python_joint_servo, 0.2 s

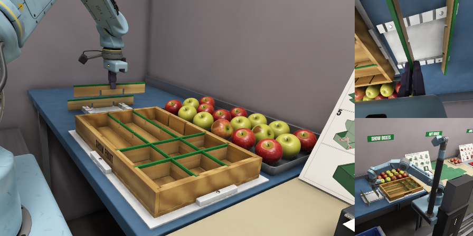R joints -54 53 -8 67 -12 71 26, 476 497 111, 0 1 -100, 1 100 1, 4. Torso joints 484. Base. Camera 106 -357 299, 58 75 -30, 80 -59 8
arm.servo_j([-0.943, 0.929, -0.142, 1.162, -0.205, 1.242, 0.453])
arm.gripper.move(0.004)
torso.move(0.484)
base.move(0.000, 0.000, 0.000)

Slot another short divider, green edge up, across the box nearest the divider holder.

arm.servo_j([-0.901, 0.821, -0.135, 1.385, -0.169, 1.109, 0.439])
arm.gripper.move(0.000)
